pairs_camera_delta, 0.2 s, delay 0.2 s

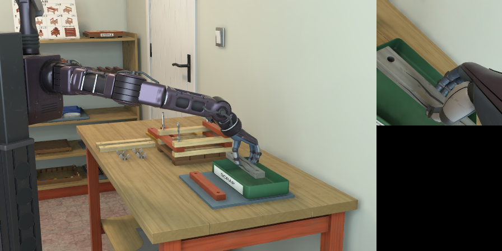R 174 111 1571, 0 97 24, 94 -8 34, 25, tips 13 21 104, 18 58 105, 3 58 105, -10 58 102, -23 54 92. Base. Camera 544, -1 -97 -23

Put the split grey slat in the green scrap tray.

position x=+0 y=+30 z=+8 rotation rx=-0.5 ry=-0.7 rz=-0.1 grip=-15 thumb thumb_x=+0 thumb_y=+17 thumb_z=-5 index index_x=+0 index_y=-8 index_z=-2 middle middle_x=+0 middle_y=-6 middle_z=-2 ring ring_x=+0 ring_y=-2 ring_z=+0 little little_x=+0 little_y=+1 little_z=+0 | base forward=+0 left=+0 turn_left=+0.0
